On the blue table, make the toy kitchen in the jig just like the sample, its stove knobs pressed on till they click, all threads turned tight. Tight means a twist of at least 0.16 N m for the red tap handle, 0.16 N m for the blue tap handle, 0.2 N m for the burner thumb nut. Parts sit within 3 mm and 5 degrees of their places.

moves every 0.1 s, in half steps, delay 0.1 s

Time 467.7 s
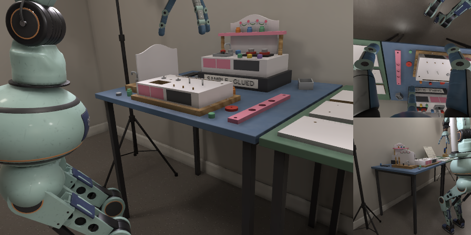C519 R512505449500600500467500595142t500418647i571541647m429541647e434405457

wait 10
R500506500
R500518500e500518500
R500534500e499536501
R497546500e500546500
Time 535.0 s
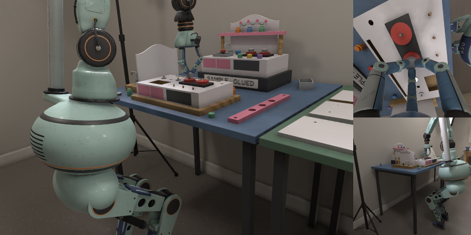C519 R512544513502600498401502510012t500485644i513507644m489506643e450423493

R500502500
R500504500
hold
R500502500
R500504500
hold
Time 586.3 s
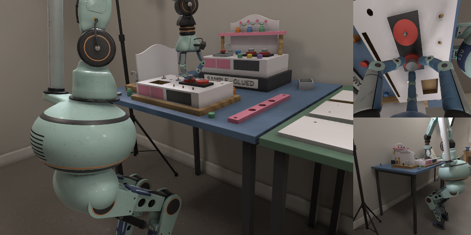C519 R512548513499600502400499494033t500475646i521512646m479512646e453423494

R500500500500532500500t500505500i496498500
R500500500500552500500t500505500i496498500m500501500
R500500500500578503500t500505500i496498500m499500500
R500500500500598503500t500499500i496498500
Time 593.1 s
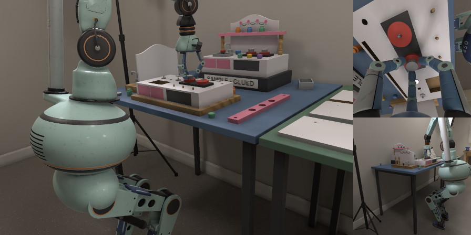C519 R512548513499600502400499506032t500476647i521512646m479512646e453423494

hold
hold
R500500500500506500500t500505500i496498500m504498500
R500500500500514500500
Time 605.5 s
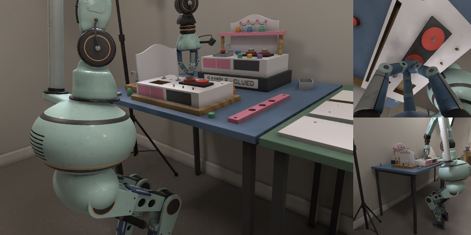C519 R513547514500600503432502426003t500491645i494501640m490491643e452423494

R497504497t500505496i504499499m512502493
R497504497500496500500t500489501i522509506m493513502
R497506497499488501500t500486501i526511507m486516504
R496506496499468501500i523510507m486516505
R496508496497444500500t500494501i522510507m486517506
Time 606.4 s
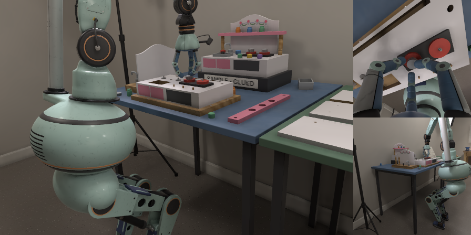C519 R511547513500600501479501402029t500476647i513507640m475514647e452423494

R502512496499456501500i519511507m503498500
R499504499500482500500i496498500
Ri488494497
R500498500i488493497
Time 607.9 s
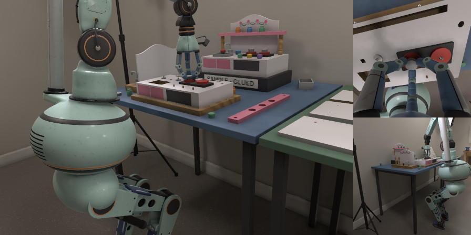C519 R511548513500600500504500400020t500480647i515510646m486509646e453423494

Rt500521489m524484483
hold
Ri477484484
hold
R500498500500504500500
R500498500500522500500
R500500500500534500500
R501500501500526500500t500524487i474483481m525482481
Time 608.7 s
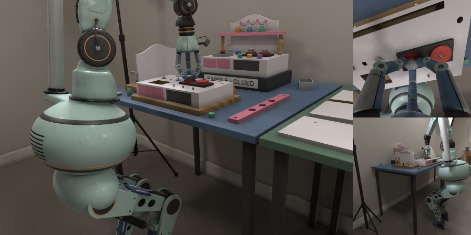C519 R511548513500600500494500400020t500480647i516509646m487510646e453423494

R503498500500516500500t500526485i470483477m527479477
R501498499500510500500t500529483i467482474m529476474
R500498500500508500500
R500498500500508500500t500523487i474487483m523478481
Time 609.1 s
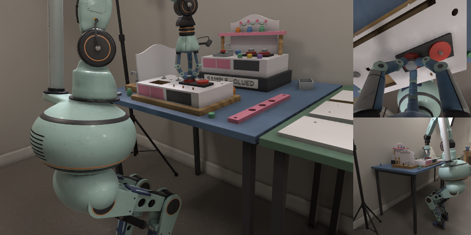C519 R512548513500600500482500402019t500480646i515507646m488511646e453423494

R500498500499510501500i474487482
R500498500499510501500t500526485i470486479m526475477
R500498500500508500500t500529482i467485475m528474473
R500498500499508499500m528473472
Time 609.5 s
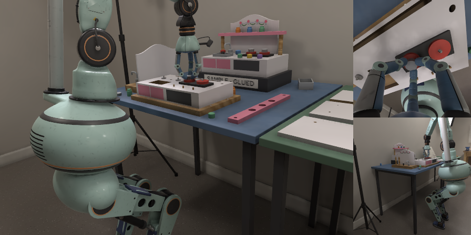C519 R512548513499600500475500403019t500480646i516506646m488511646e454424494

R500498500499510499500m528472472
R500498500500510500500
R500498500500510500500
hold
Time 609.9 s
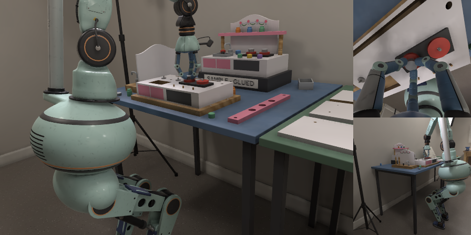C519 R512548513500600500469499405019t500480646i515506645m488511646e453424494

R500498500500504500500i467487476m527471472
R500498500500504500500
R500498500500504500500
R500498500500504500500i467487476m527470472
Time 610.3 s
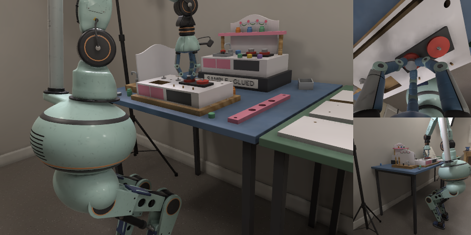C519 R512548513500600500466499406019t500480646i515507645m488511646e453424494

R500498500500504500500
R500498500500504500500
R500498500500504500500
R500498500500504500500i468488477m527469472
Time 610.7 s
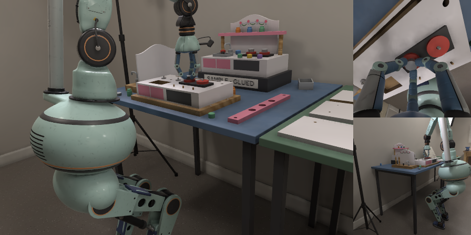C519 R512548513500600500464500407019t500480646i514507645m487511646e453424494

R500498500500504500500
R500498500500504500500
R500498503500504500500
R500498503500504500500i472484479m527470471
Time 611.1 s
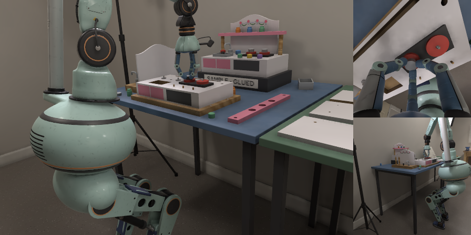C519 R512548512500600500462500407019t500480646i512510645m487510646e453424494

R501498501500504500500
R500498503500504500500
R500498503500504500500
R501498501500504500500i473483480m527469471
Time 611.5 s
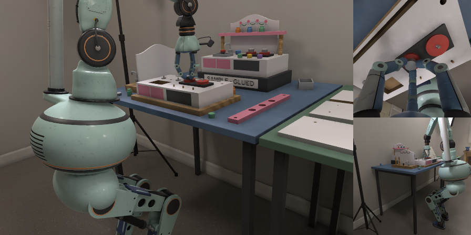C519 R512548512499600500460499408019t500480646i512510645m487510646e453424494

R500498503500504500500
R500498503500504500500
R501498501500504500500
R501498501500504500500
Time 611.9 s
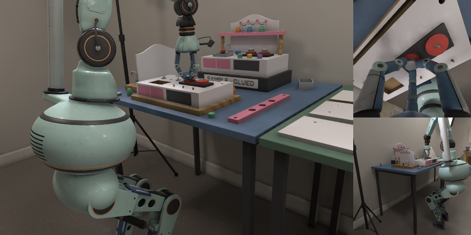C519 R512548512499600500459499409019t500480646i512510645m487509646e453424494

R500498503500504500500t500530482i474484481
R500498503500504500500
R501498501501504499500
R501498501501504499500
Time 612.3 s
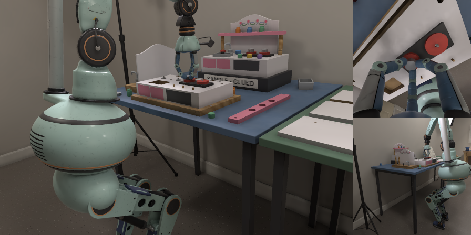C519 R512548512499600500457499410019t500480646i512510645m487509646e453424494

R500498503500506500500i475483482
hold
R501498501500504500500
R501498501500504500500
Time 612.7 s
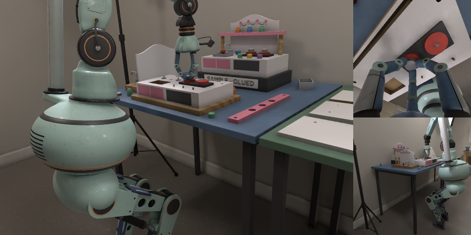C519 R511548512499600500455500411019t500479646i513509645m487509646e453424494

R501500501500506500500
R501500501500508500500
R501498501500508500500i476484482m526468471
R501498501500506500500
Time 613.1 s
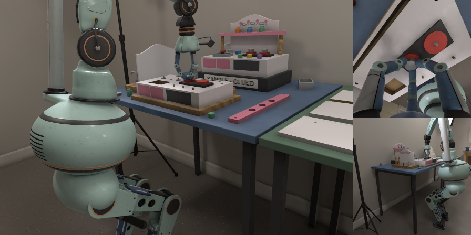C519 R511548512499600500451499413019t500479646i513509645m487509646e453424494

hold
R501498501500504500500
R501500501500506500500t500532480i475482481m531479473
Rt500526484i474475476m526504486
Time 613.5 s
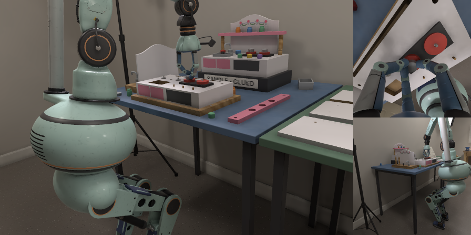C519 R513548513500600500449500414017t500483645i511511645m491486637e454424494

R490500498500504500500
R490500498500506500500
R490500498499508501500
R490502498499510501500i474476476m527503484
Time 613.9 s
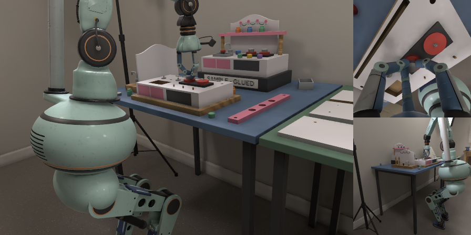C519 R513548513501600500445500416015t500485644i512509645m491487638e453424494

R490502498499510501500
R490502498500508503500
R487504495500506503500t500522486i470492478
R487506495t500518490i478500487m523501488
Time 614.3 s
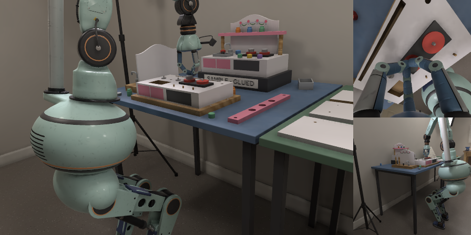C519 R513547513501600500440500420008t500488643i509493640m492490638e453423494

Rt500515493i482502492m519503493
Rt500511495i486504495m515506496
Rt500508497i490506498m511508499
R499500499500500500500t500504499i495509501m506510503
Rt500501500i498511503m503512505
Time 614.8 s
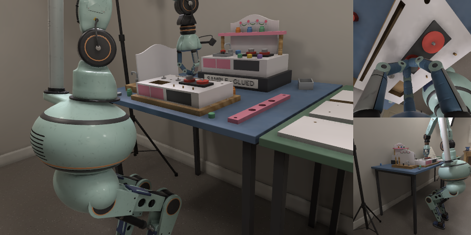C519 R513547513501600500439501421007t500488645i509494641m492492639e453423494

R496502498t500501500
Rt500502499i496507501m505510503
R500500500500500500500t500503498i495505500m505509502
Rt500505498i493504499m507508501
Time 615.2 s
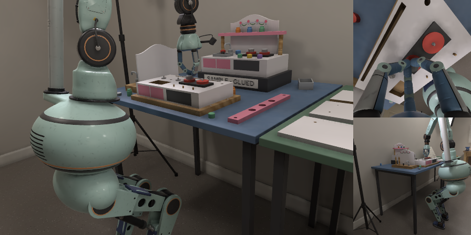C519 R514547514502600501439502421006t500488646i510498643m491493641e453423494

Ri492502498m508506500
Rt500506497i491501497m509505499
R500500500500500500500t500506496i490500496m509505498
Rt500507496i489500495m510504497
Rt500507496i489499495m511503497
Rt500507496i488498494m511502496
Rt500507495i488497493m510500495
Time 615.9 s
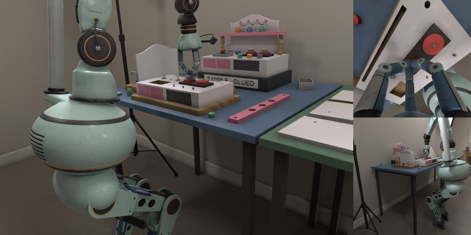C519 R514546514503600501439502421001t500490645i508500644m493497642e453423494

R490504498500500503500t500504496i491498495m508503497
R482510495497500506500t500495499i501504499m497509502
R482512495t500486501i511510502m486516505
Rt500485502i512515504m482518507
R489508497t500489502i511518505m478518509
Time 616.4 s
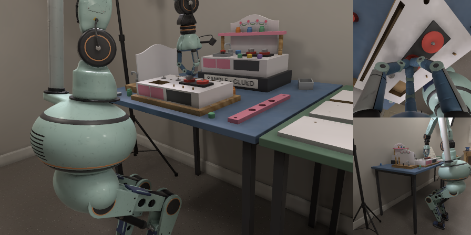C519 R513547513501600500439501421007t500484644i512497643m494498639e453423494

Rt500496501i508511502m478519510
R494510497500496503500i502503500m478519510
R496510498500490503500t500501500m477519510
R496512498499472501500i498498500m476518510
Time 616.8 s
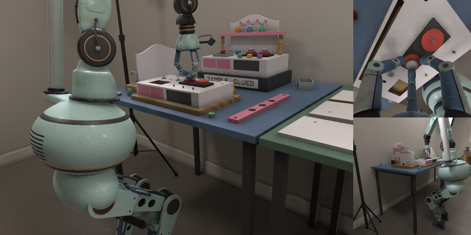C519 R512547513500600500440500420029t500473646i523514647m488506640e452423494

R494512497499446501500m475518510
R494512497499436501500t500501500m475519510
R499508499500438500500m497502502
R500502500500440500500t500501500m511491497
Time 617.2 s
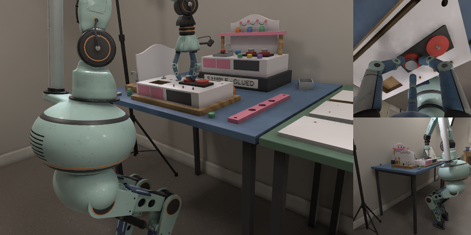C519 R512548513499600499469499405045t500474646i521513647m465523650e453424494

R500500500500438500500t500501500m514488496
R500498500500452500500m510492497
hold
R500500500500496500500
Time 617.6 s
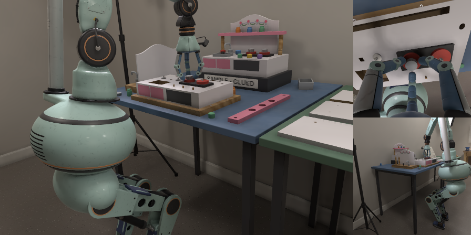C519 R512548513500600499511499401035t500475646i521512647m476514647e453424494

hold
Ri499499500m502499500
Rt500504500i496497500m505497500
Ri496497500
Rt500505500i495497500m505497500
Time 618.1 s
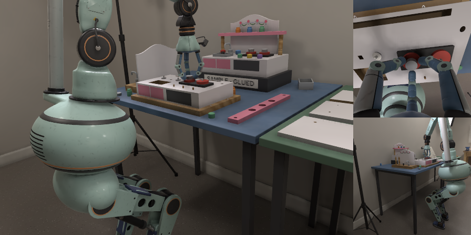C519 R512548513500600499513499401030t500476646i520512647m480512647e453424494

Rt500499500i495497500m505497500
Ri498499500m505497500
Rt500508497i491495495m509494495
Rt500520491i478487485m522487485
Rt500523489i474485482m526485481
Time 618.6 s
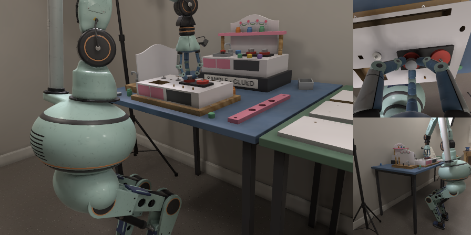C519 R512548513500600499513499401023t500478647i516509647m485509648e453424494

hold
hold
R500498500501520499500t500522489m524483482
R499498501500536500500t500523488i475485482
